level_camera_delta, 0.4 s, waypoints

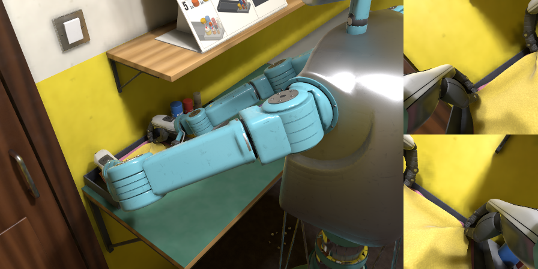R -230 769 1022, -46 87 19, -65 -47 59, 0, tips 15 43 122, 21 55 125, 4 56 123. L -360 770 880, -23 87 44, 65 47 -60, 0, tips 17 -41 123, 22 -54 125, 5 -54 124. Base. Camera 813, -5 60 80, 100 9 0

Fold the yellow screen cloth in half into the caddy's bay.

R497503502499500500500t503516493i498487494m500496498 L497503502500500500500t501481492i498514494m500506497 B500500500
